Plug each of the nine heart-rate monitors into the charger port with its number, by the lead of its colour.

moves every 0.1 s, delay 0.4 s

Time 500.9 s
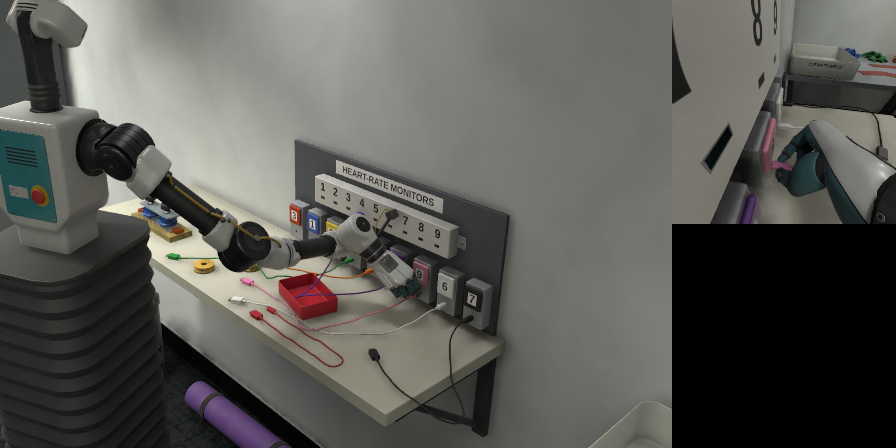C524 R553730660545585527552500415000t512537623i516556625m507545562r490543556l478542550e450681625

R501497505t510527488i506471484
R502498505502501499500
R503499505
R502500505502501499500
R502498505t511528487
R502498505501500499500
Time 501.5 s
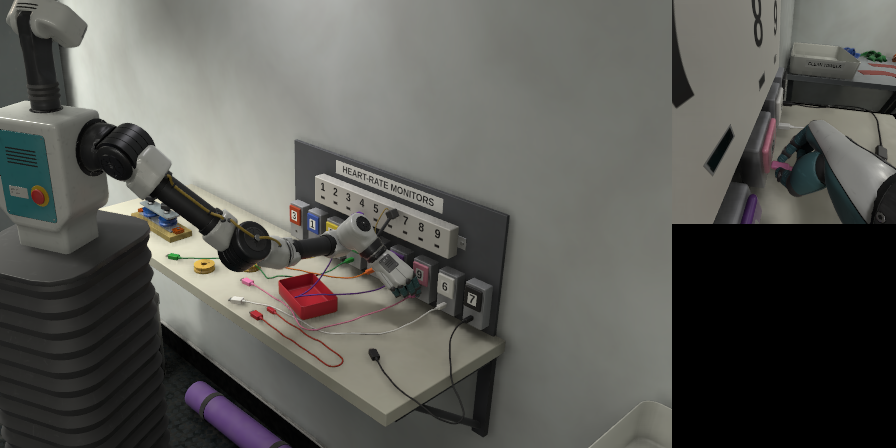C524 R553730660545585528552500415000t512537623i516556625m507545562r490543556l478542550e450681626

hold
hold
R501497501498493502500
R500496497495487504500
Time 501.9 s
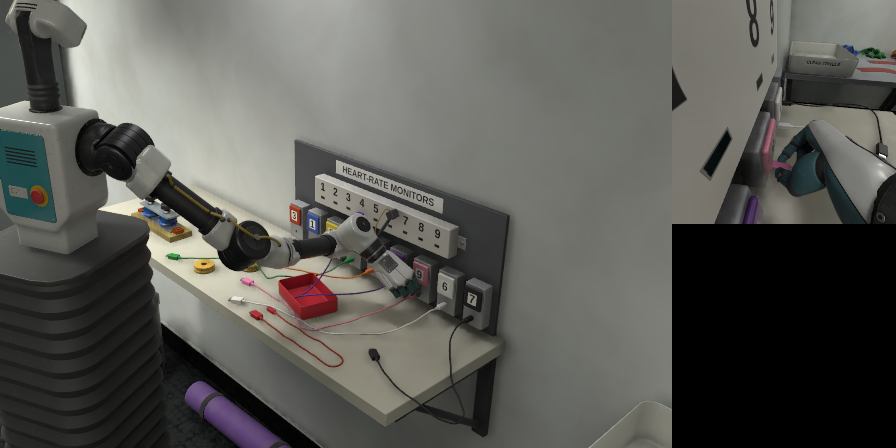C524 R554730660546584528550501414000t512537623i516556625m507545562r490543556l478542550e450681626

R500497497496488504500
hold
R499497500
hold
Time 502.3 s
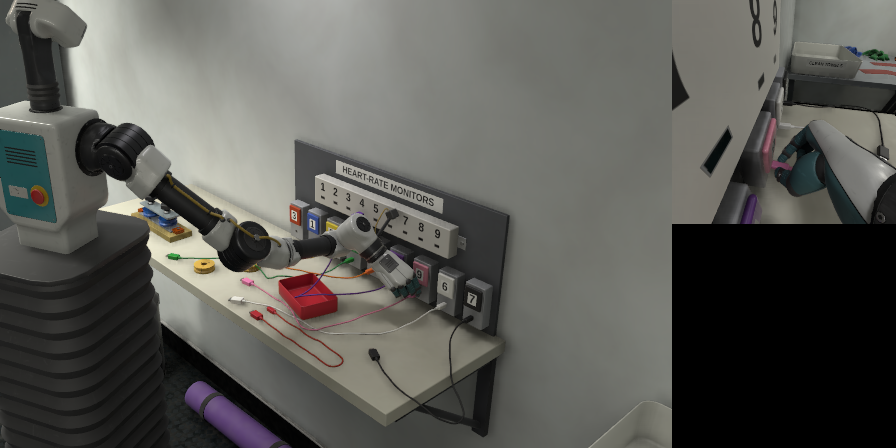C524 R553730660543585529555501417000t514536623i516556625m507545562r490543556l478542550e450681625

hold
hold
Rt505515495i503485494
Rt500501500i500499500
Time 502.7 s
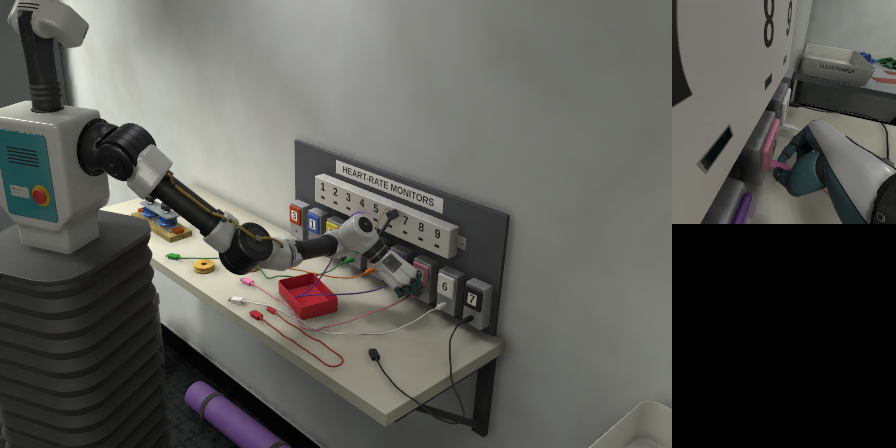C524 R554730659539587530561500421000t515536624i516556625m507545562r490543556l478542550e451680621

Rt500498500i499502500
Rt500496500i499504500
Rt501496499i500504499
Ri500503500
Rt500498500i499502500m500500502r500499502l500499501
Ri499502501m500497504r500497503l501498505
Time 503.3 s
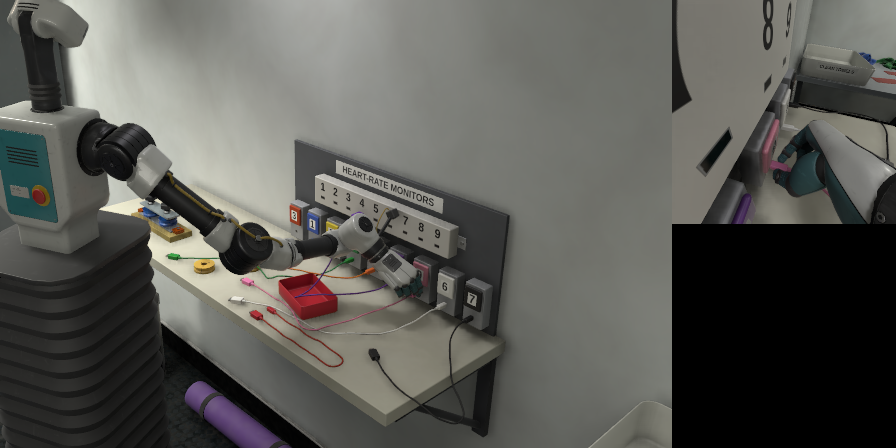C524 R554729659539587530561500421003t514533624i516558625m507545562r490543556l478542550e451680621

R497499499500500499500m500500506r500498506l500499504
R494500496501499498500i500502500m500500504r500499504l501498504
R491501494502498497500m500501507r500500503l500499504
R490501493502498497500r500500502l501499504
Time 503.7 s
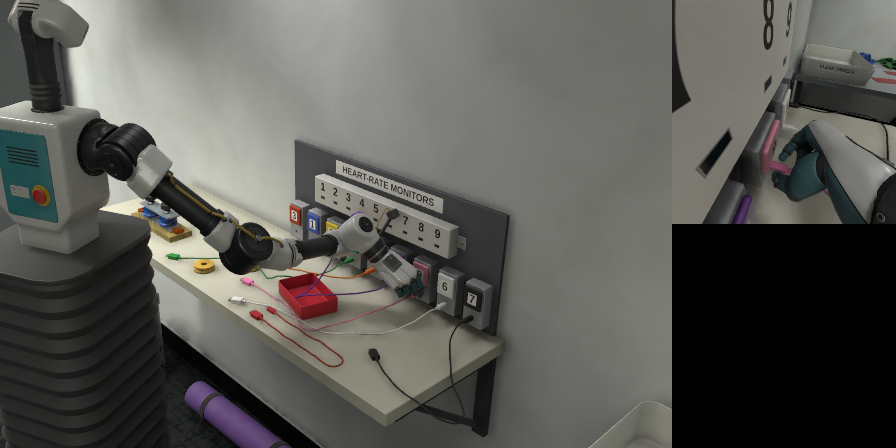C524 R554729659539587530561500421009t515530624i515562625m507545563r490542557l478541551e451680621

R491500495502498498500m499500505r500500502
R495499497r500500502
Rm500500501r500500502l500500501
Rr500500502
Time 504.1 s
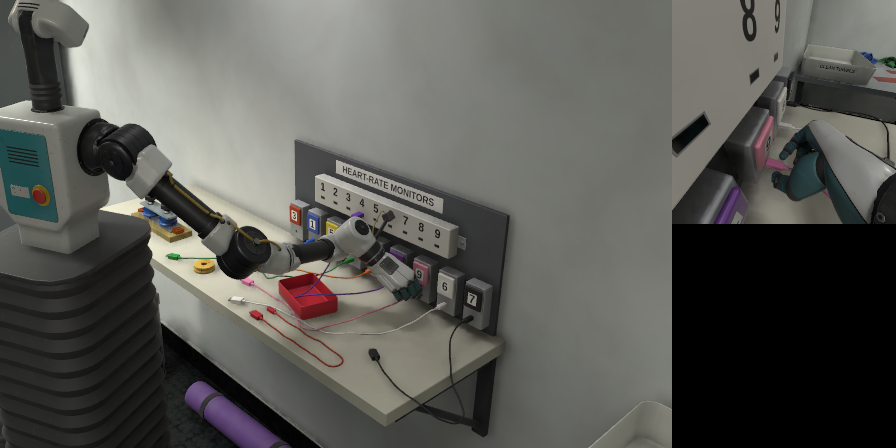C524 R552730658540586532562500422010t515529624i515564625m507544569r490540562l479539556e450681616

hold
Rt500504500i500496500
hold
R498498500i500496500
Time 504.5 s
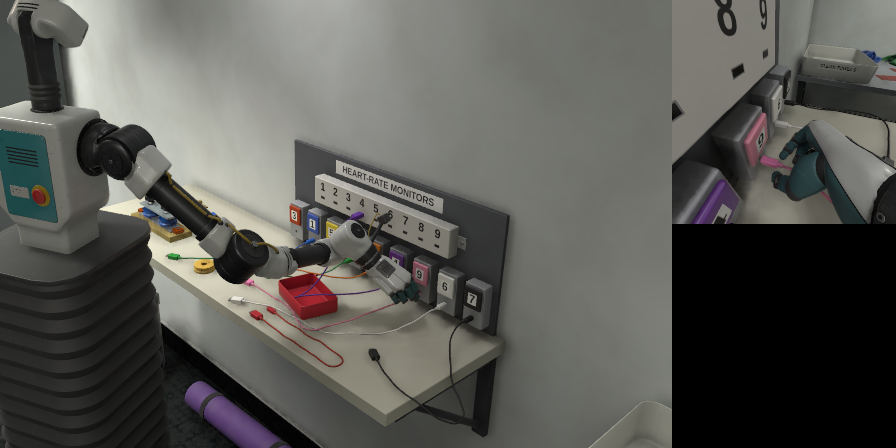C524 R550731657541585534564500423010t515529624i515564625m506544574r490540565l479539559e449680611

Rt500503500i500496500
Ri500496500
Rt500503500i500496500
Rt500503501i500501500
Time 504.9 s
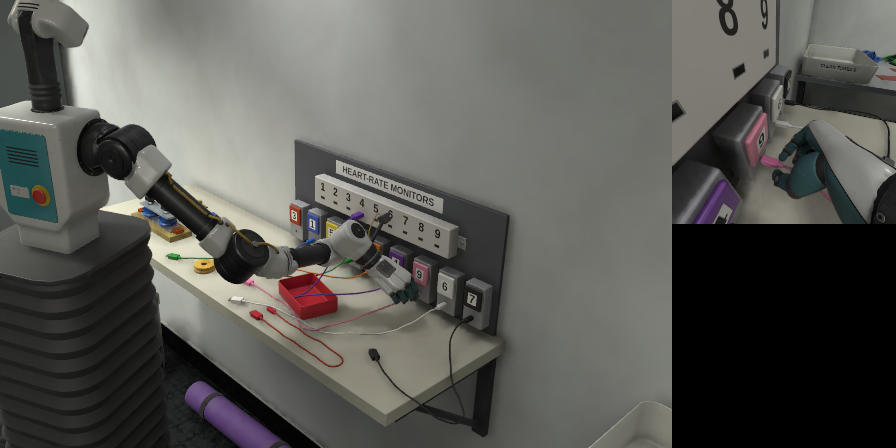C524 R550731657541585534564500423005t515533624i516561625m507544574r490540566l479539560e450680611

Rt500503501i500501500
Rt501504499i501493498
Rt502512495i503484495m500500497r500500497l500501498
Rt502513494i503484494l501500497
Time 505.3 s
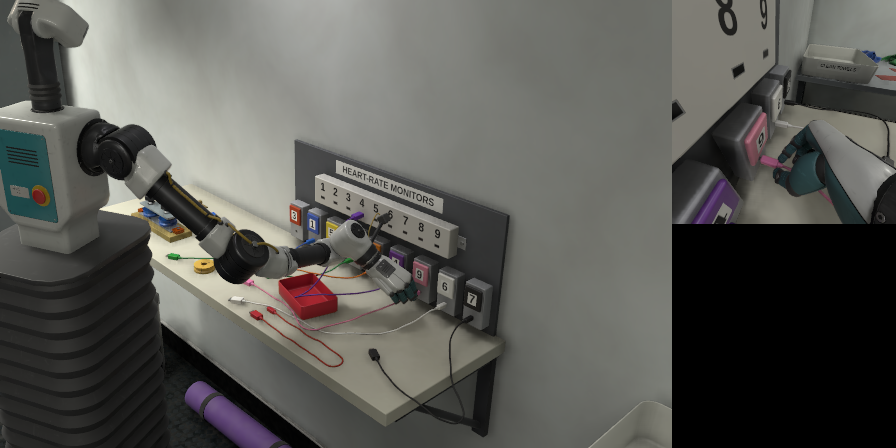C524 R550731657541585534564500423001t515535624i516558626m507544574r490540566l479539560e449680611

Rt502514495i503484494m500500497r500500497l501501497
Rt502517494i503482493m500500497r500500497l501501497
Rt502520492i503480491m500500497r500500497
Rt502523491i503477489m500500497r500500497l500500498
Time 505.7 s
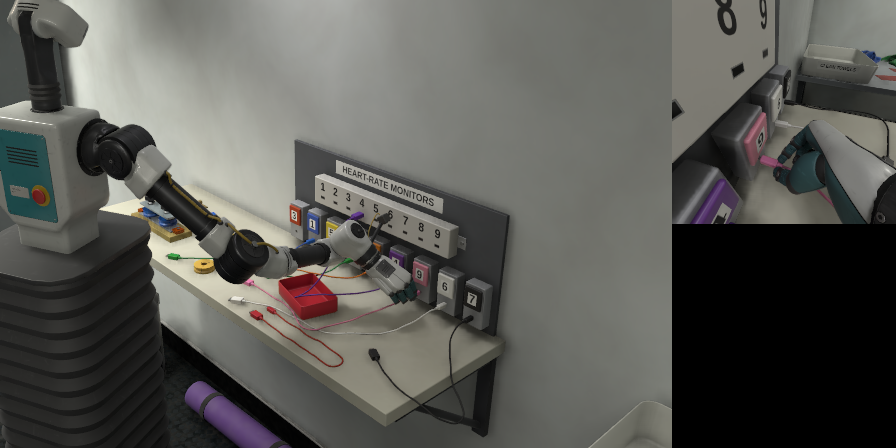C524 R550731657541585534563500423000t515537624i516556625m507544572r490540564l478539558e449680611

Rt502525489i502473487m500500497r500500497l500500498
R500498503501501499500t503529486i505471484m500500497l500500498
R499500504504505496500i506471484m500500497r500501498l500501498
R498501506505507494500t504530486i506471484m500500497l500501498
R500500507503505497500m500501498r499501499
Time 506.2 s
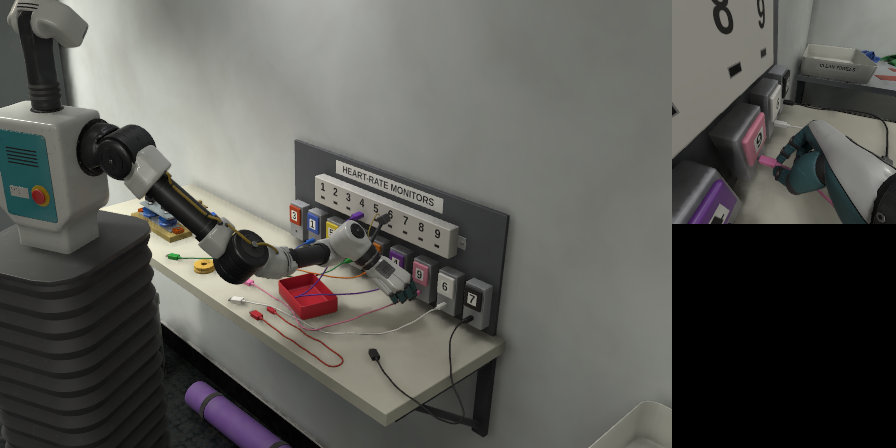C524 R550731656541585534563500423000t516538624i517554625m507544568r490540560l479540555e449680611

R502497506500502501500i506470484m500501498r499501499l500501499
R504495506498499503500
R505495507497499503500
R505495508i507468483r500501499
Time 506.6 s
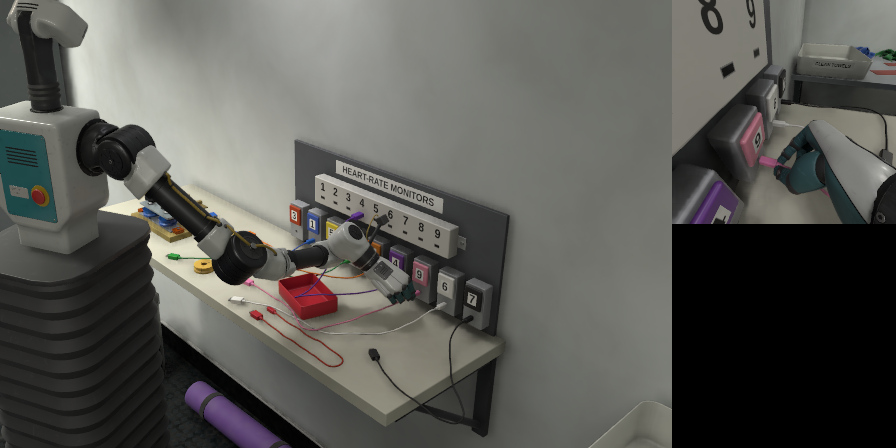C524 R550731657546582534559500419000t515538624i516554625m507544565r491541557l479541552e448682612

R504496509499500501500
R503496509500501500500
R503496509500501500500t505529486i507467482
R504496509501501500500
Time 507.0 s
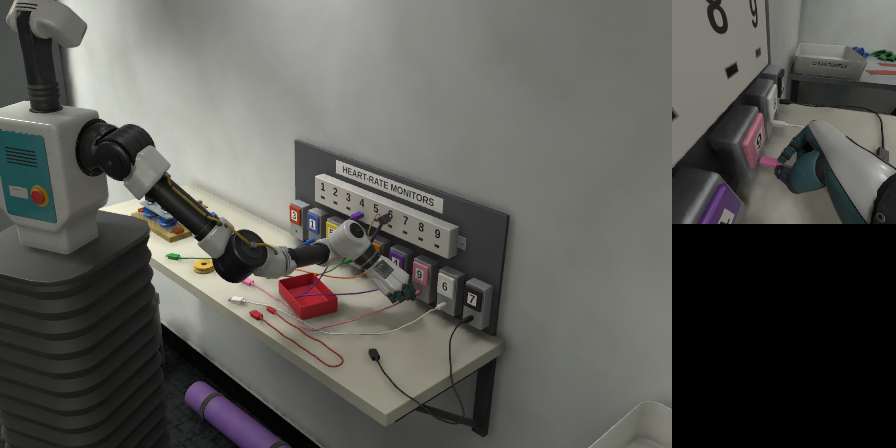C524 R550731657545584531557500418000t514540623i516555626m507545563r490542557l478542551e449682616

R505497510501501499500
R505496511501501499500
R505496512501501499500
hold
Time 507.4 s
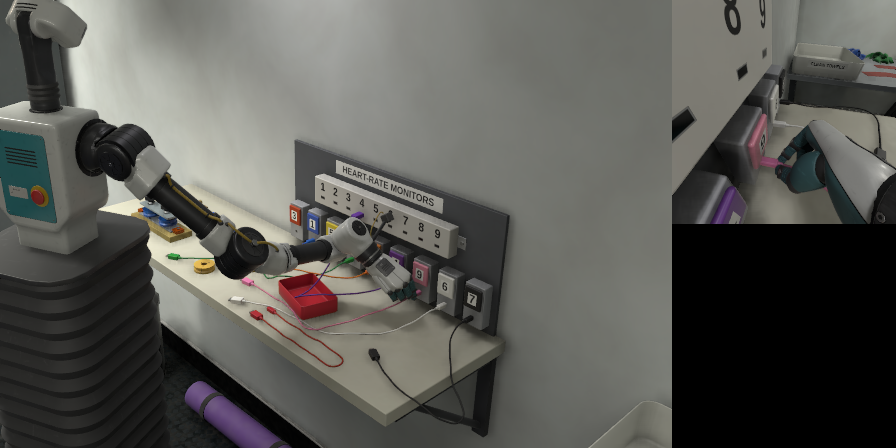C524 R551731657544585529556500417000t514541623i516555626m507545563r490542556l478542551e449682619

hold
R505495511
R505494511
hold
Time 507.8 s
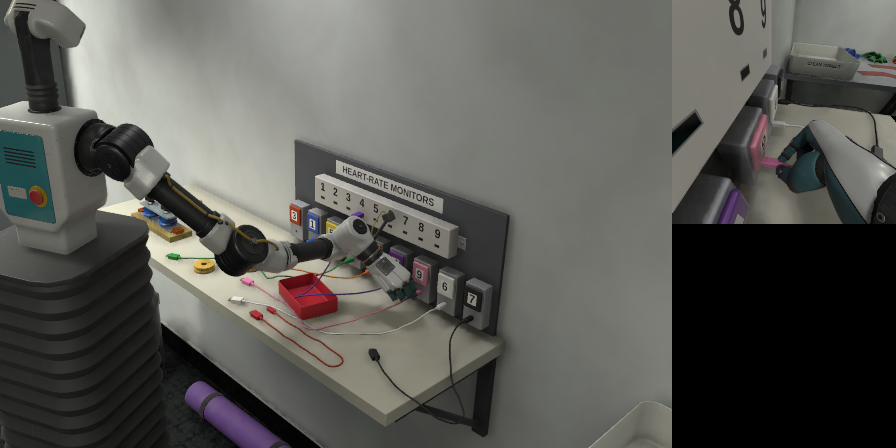C524 R551731657544586527553500415000t513541623i516556626m507545563r490542556l478542551e449682623

R505496511
R506496511
R507495510
hold
R507494511
hold
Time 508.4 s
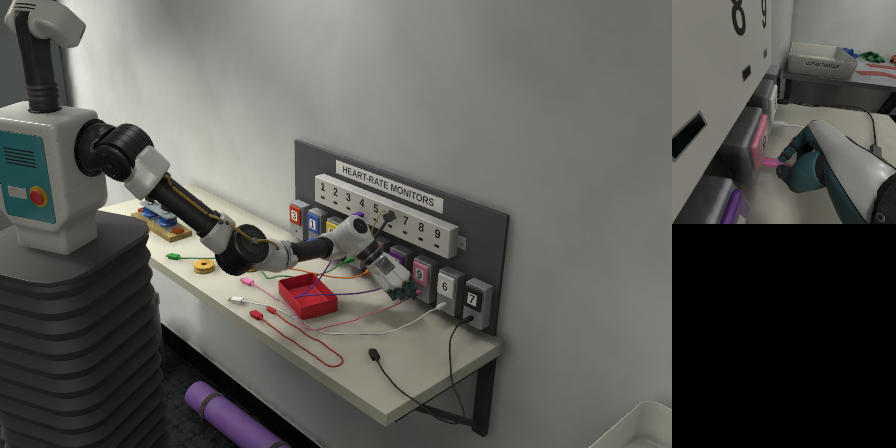C524 R551731658544586527552500415000t512541623i516556626m507545563r490542556l478542551e449682623

R506495512
hold
hold
R503495506502494498500
R500496502502490498500
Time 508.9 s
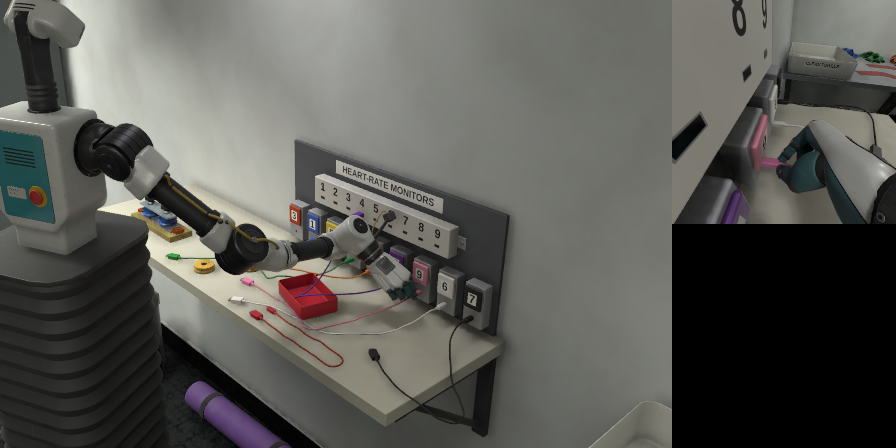C524 R551731658544586527552500415000t512541623i516556626m507545563r490542556l478542551e449682624

R498496498501489499500
R496496497501491499500
hold
hold
R497496501500499500500
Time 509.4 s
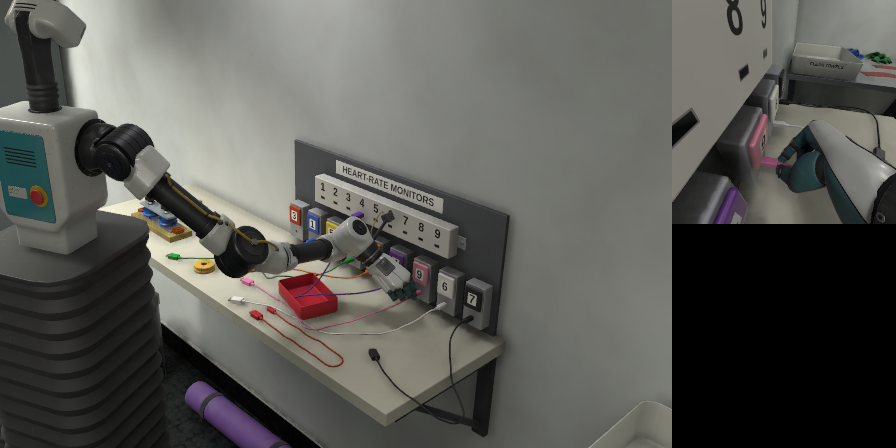C524 R551731657543585530557500418000t513541623i516556626m507545563r490542556l478542551e449682619

hold
hold
Rt503526487i506468483
Rt502514494i504481491m500500502r500500503l500499501
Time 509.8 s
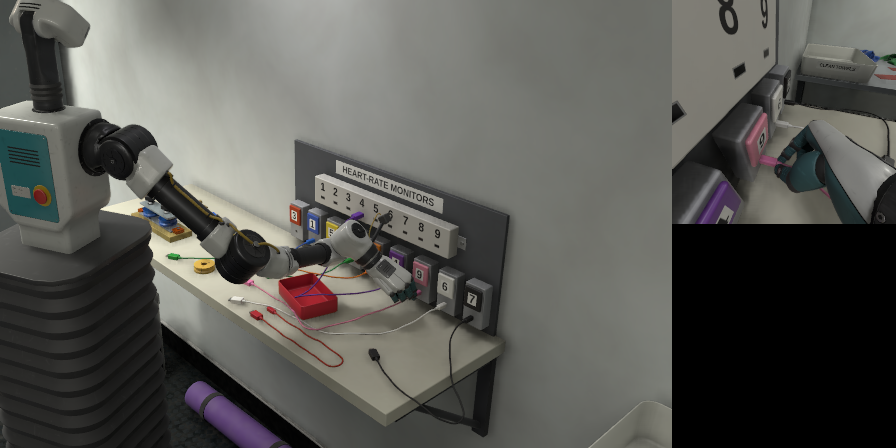C524 R551731657542585534563500422000t515541623i516555626m507545563r490542556l478542551e450681612

Rt500496500i500501498m500499507r500499504l500499504
Rt499487501i499511500m500499510r500498508l501498508
Rt499487501i499511500r500499504
Ri499510500m499500505
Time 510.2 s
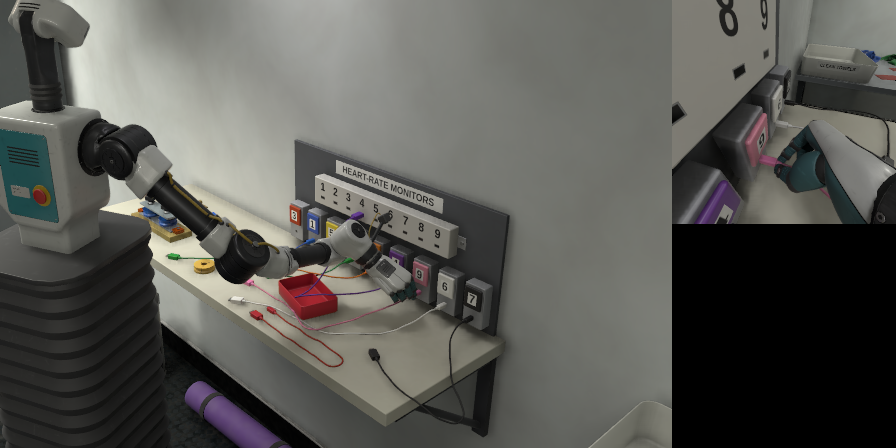C524 R550731657541585534563500422000t515541623i516555626m507545563r490542556l478542551e450680611

Rt500497500i499503500r500500502
Rr500499503l500499501
R498495499i500499500r500500502
R495487496r500500501
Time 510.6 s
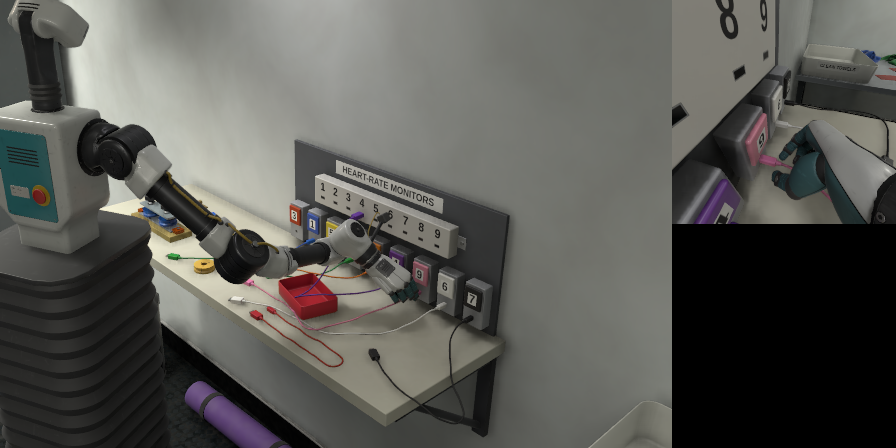C524 R550730657541585534563500423011t515529624i515565626m507544573r490541563l479540559e450680611

R492479492r500500501
R487475488
R483475485
R482477484
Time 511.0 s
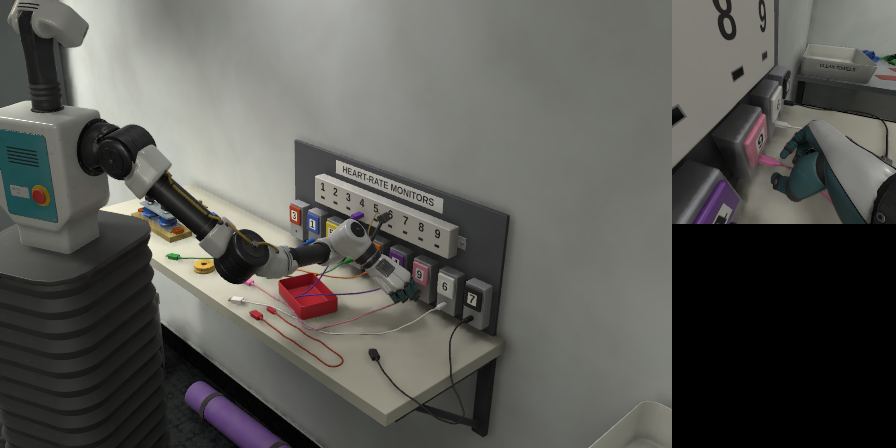C524 R550730656541585534563500422013t515527624i515566625m506544574r490540565l479539560e450680611

R484483487
R490490494
hold
R499498501
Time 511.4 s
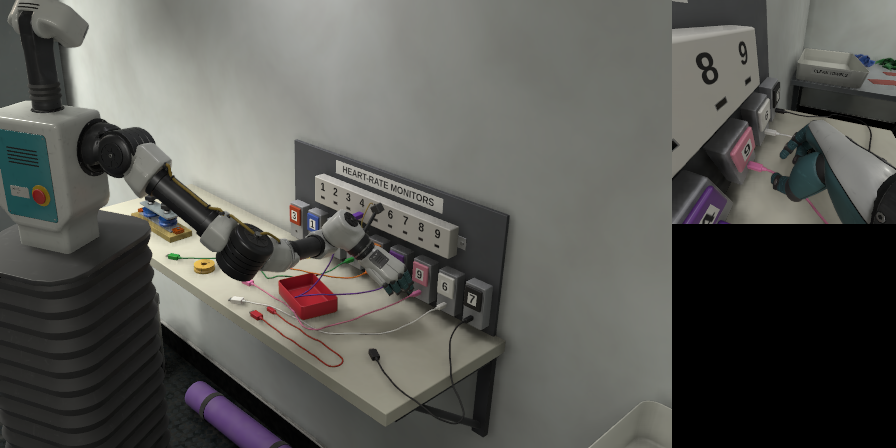C524 R545721651542584534563500422012t515528624i515566625m506544574r490540566l479539560e453671598

hold
hold
R494494503496498500500t500496500i500504500
R488489507492497499500
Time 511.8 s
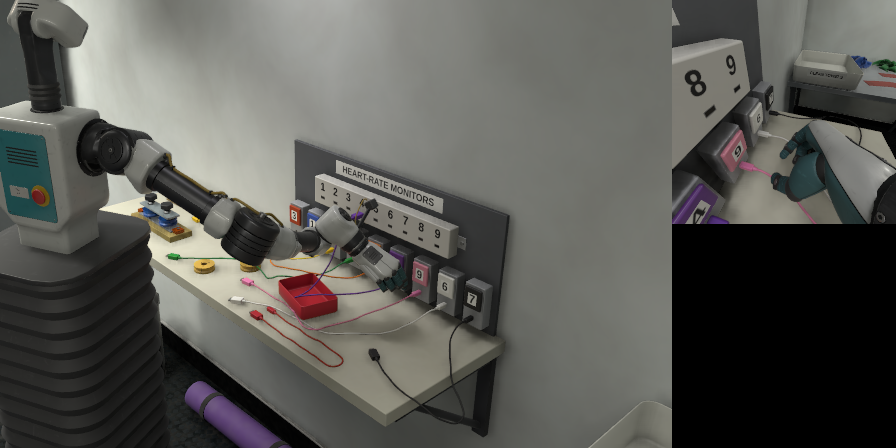C524 R542718649541584534563500422012t515528624i515566625m506544574r490540566l479539560e458658590

R480486515490494500500
R474487522489491502500
R471493530492487505500
R468501534495485507500
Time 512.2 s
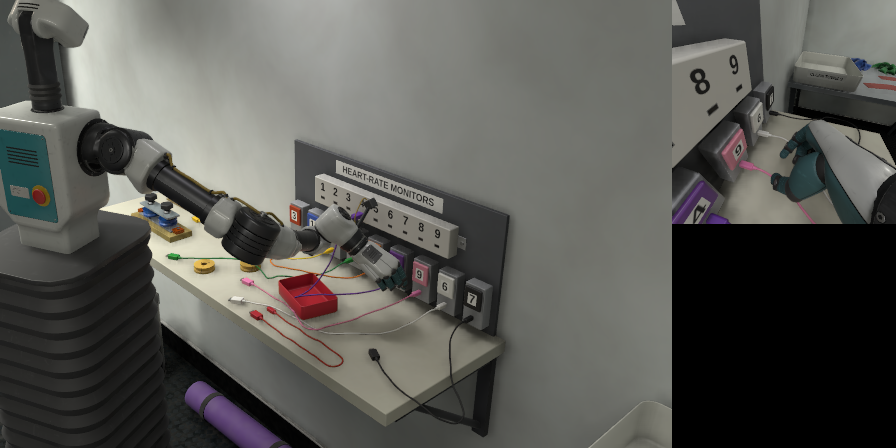C524 R541717650541586532564498424015t515526624i515568625m506544574r490540566l479539560e458658590

R470507535498483509500
R471508534499482509500
R474507531500482509500
R475504529500481507500
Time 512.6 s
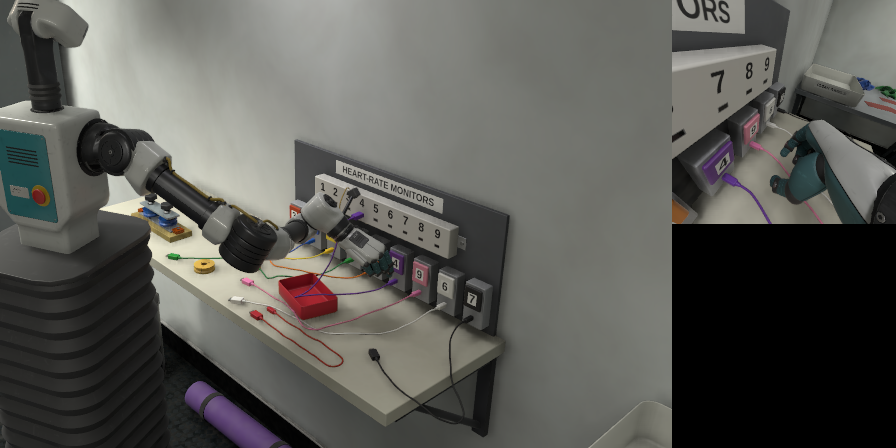C524 R530714659533591526575492434018t515524624i515570625m506544574r490540566l479539560e456663592

R477502526499481506500
R476501523499481506500
R476500521499481505500
R476500519498480505500
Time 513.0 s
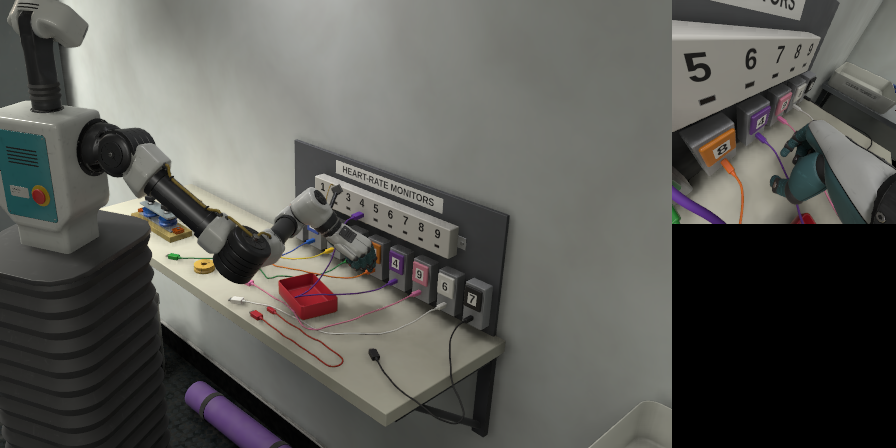C524 R519717672515594530589501454018t515524624i515570625m506544574r490540566l479539560e452672596

R475502517498480505500
R474503515498480505500
R473503514499481504500
R472503514499480504500
